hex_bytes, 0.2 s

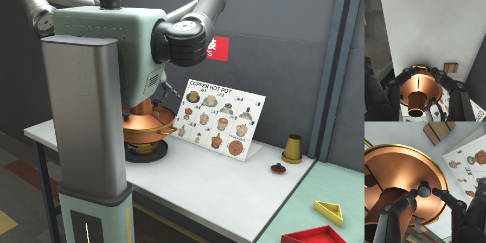R -115 522 1427, -1 100 0, 95 1 33, 28, tips 0 -25 145, 23 102 129, 0 22 146, -23 102 130. L -366 424 1538, 1 100 1, 62 -1 78, 21, tips 0 20 145, 23 -102 129, 0 -19 146, -23 -103 129. Base. Camera 748, 0 40 92, 100 -1 0

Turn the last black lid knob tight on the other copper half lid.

800800800800800800E7780085D7E88007B38408007597CD8007AF844800800800800800800D3F800800800800800800800800800800800800800800800
